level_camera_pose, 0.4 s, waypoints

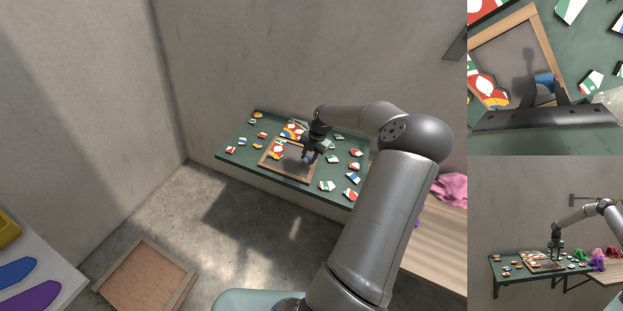R 328 596 593, 0 100 0, 68 0 -73, 35. Camera 665, 0 70 72, 100 0 0
R582649398500600500568500427035

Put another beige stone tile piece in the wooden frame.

R551649404499600500582501443029
